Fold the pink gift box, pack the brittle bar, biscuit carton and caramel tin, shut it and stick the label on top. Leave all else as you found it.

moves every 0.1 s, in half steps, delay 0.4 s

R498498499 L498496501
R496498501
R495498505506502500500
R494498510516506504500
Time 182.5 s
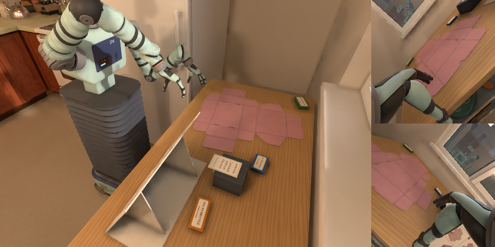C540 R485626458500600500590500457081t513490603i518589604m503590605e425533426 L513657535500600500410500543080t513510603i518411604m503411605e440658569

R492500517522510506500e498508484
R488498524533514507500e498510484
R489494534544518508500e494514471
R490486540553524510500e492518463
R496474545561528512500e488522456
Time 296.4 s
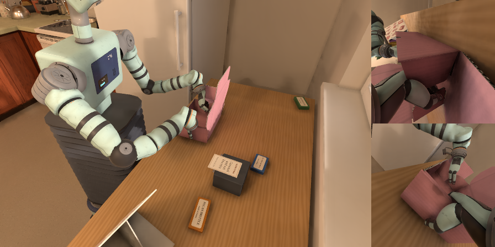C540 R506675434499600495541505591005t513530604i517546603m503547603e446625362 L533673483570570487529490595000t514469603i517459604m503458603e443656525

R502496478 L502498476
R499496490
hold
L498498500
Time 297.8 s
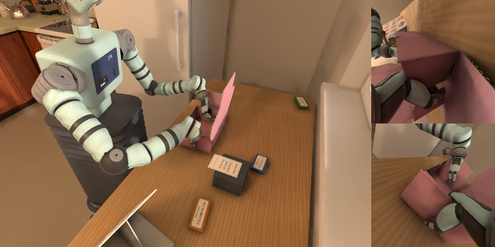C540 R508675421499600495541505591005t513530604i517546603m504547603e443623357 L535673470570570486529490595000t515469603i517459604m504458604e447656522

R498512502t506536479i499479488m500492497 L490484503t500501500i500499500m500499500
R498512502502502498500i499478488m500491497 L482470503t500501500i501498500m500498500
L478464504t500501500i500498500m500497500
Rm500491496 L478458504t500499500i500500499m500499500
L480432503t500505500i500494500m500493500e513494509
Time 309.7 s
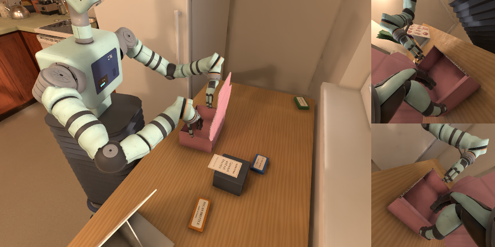C540 R508653421508599493547502588044t513511604i517568605m503568605e445614350 L530652474511599500527497596044t513489604i518432605m504433605e476634530

L492496501
hold
hold
R498498498500502500500 L498494502500498500500
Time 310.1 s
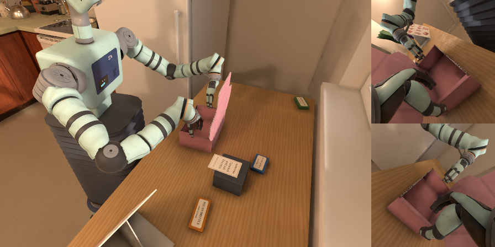C540 R508653421508599493547502588044t513511604i517568605m503568605e445614350 L530652474511599499527498596044t513489604i518432605m504433605e476634530

R495498488500520498500t500494500i500506500m501506500 L497488514496482498500
R492496479498540498500t500488500i500511500m501511500 L496480530492466497500
R492496475498548498500t500488500i500512500m500512500 L495476536492460495500
R492496475498548498500 L495476536492460495500
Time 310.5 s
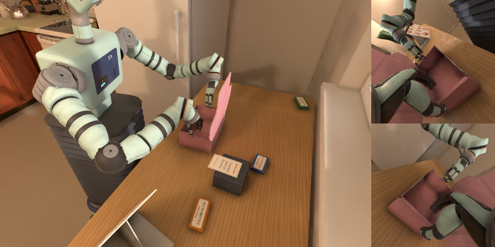C540 R508654421508599493548502588044t513511604i517568605m503568605e445614350 L530652474511599500527498596044t513489604i518432605m504433605e476634531

R492496475498548498500t500496500 L497476536492460495500e467520520
R494496474498548498500 L497478536490460497500e467520514
R494498474498548498500 L497478534490460497500
R492498475498550498500 L496478532492462495500
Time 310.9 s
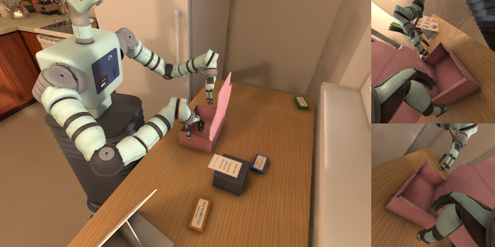C540 R507653416506599490571502570066t513501604i517579605m503579605e441614347 L529648481514599497502502600044t513489604i518432605m504433605e469638538

R492496475496550496500 L497486520496476496500
R494496474496548496500
R494498474498548498500 L498498500
R496498468498546498500
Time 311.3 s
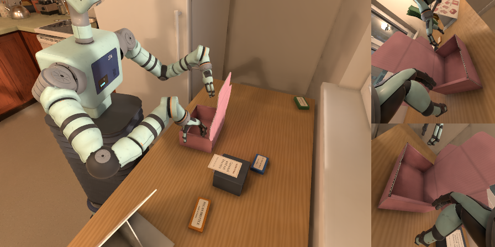C540 R506653410503599487592502539070t513498604i517580605m503581605e440615346 L529644488519598495471510595044t513489604i518432605m504433605e462642542

R499504438498534500500 L498496500
R503512406498520500500
R506516389498514500500
R508518387498514500500
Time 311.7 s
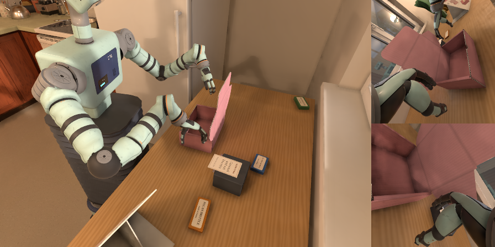C540 R505653404500599485600500503070t513498604i517581605m503581605e440617348 L529643490520598495465512593044t513489604i518432605m504433605e461642543

R508518389500516500500
R508516391498516500500
R508516391498514498500
R508516391498514498500
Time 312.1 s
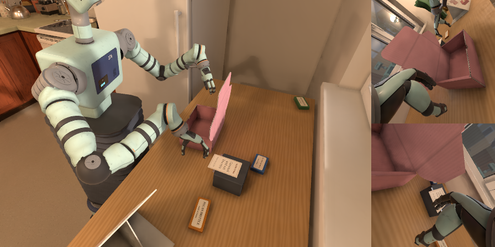C540 R506656384497599484599500486070t513498604i517581605m503581605e431614339 L529643490520598495465512593044t513489604i518432605m504433605e461642543

R508516389498514500500
R506514397500514500500
R504506440500508498500
R501500482498502498500
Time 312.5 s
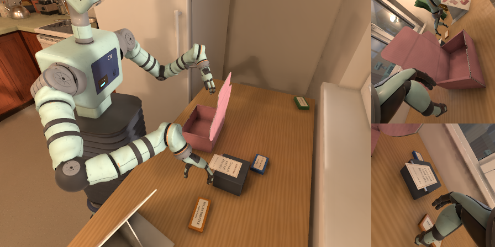C540 R509661359495599484597500475070t513498604i517581605m503581605e423611333 L529643490520598495465512593044t513489604i518432605m504433605e461642543

hold
hold
hold
hold
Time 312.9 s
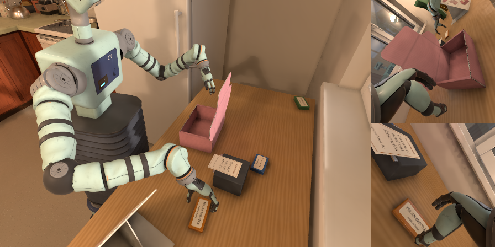C540 R510664341494599484595500467070t513498604i517581605m503581605e420610332 L529643490520598495465512593044t513489604i518432605m504433605e461642543

hold
hold
R498496502
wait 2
R498526502
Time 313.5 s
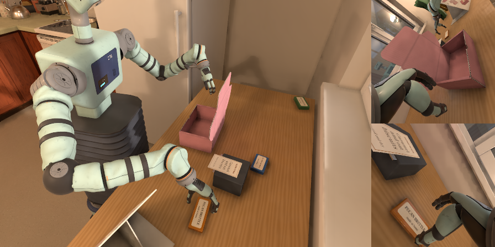C540 R510664342494598483595500467070t513498604i517581605m503581605e420610332 L529643490520598495465512593044t513489604i518432605m504433605e461642543

R498556502500502500500t500503500i500497500m500497500
R498560500t500505501i500496501m500497501
R496550500t500503500i500498500
R496526502t500501500
R498506500
R498498500
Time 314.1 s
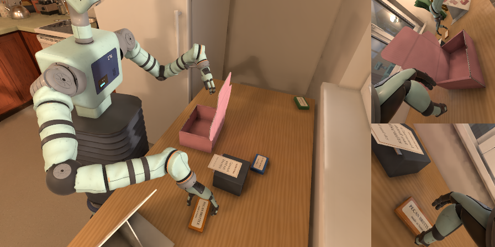C540 R510672342494598484594500467068t513499604i517579605m503579605e421615334 L529643490520598495465512593044t513489604i518432605m504433605e461642543

Rt500502500i500497500m500498500
Rt500504500i500494500m500495500
Rt500504500i500494500
Rt500504500i500494500m500495500
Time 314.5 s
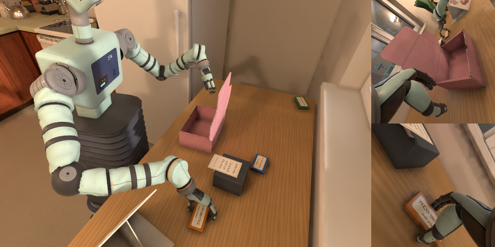C540 R510678342494598484594500467064t513501605i517578605m503578606e421617335 L529643490520598495465512593044t513489604i518432605m504433605e461642543

Rt500504500i500494500m500495500
Rt500504500i500495500m500495500
Rt500504500i500495500m500495500
Rt500504500i500498500m500495500
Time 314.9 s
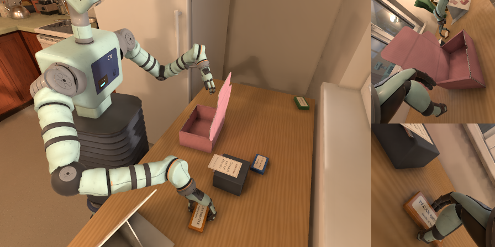C540 R510678342494598483594500467055t513505605i517572605m503573606e421617335 L529643490520598495465512593044t513489604i518432605m504433605e461642543

Rt500499500i501500500m500499500
Rt500506500i500496500m500498499
Rt501513499i500492500m500496499
Rt501518498i500489499m500495499
Rm500495499
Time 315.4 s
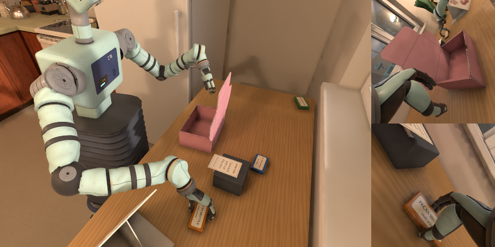C540 R510677342494598483594500467047t513509605i518567605m503568605e421617335 L529643490520598495465512593044t513489604i518432605m504433605e461642543

Rt501517497i500488498m500493498
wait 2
R498480502
R498464502
R498456500
R499456508500498500500
R493458547500494500500e508484495
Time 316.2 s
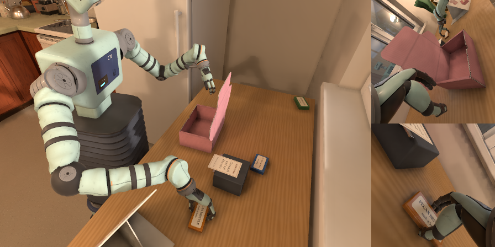C540 R510676342494598484594500467045t513509604i518567605m503567605e421617335 L529643490520598495465512593044t513489604i518432605m504433605e461642543

R490458587500488500500
R488460603500486500500
R488460607500486500500
R486460607500486502500
